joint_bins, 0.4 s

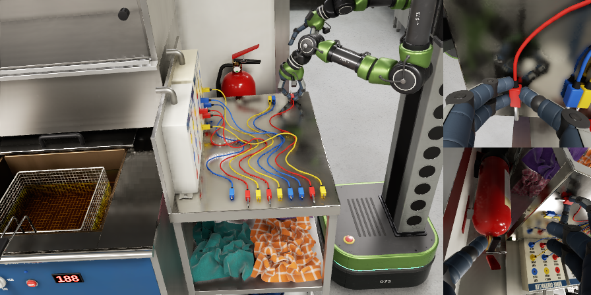R joints -7 -47 141 -37 -50 -79, 345 -209 143, 62 29 -73, -42 91 0, 71, tips 0 -45 145, 12 44 147, -12 44 147. L joints -40 -9 108 -16 -64 -140, 389 -29 20, -5 -15 -99, 99 -10 -3, 6, tips 0 10 144, 12 -12 146, -12 -14 147. Torso joints 757. Base. Camera 580 1410 878, 6 -80 -60, -100 0 -9

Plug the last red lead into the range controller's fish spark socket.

128 128 128 128 128 128 145 128 128 128 128 128 128 128 128 128 137 132 165 122 80 139 0 128 128 128 128 128 128 128 128 128 128 128 128 128
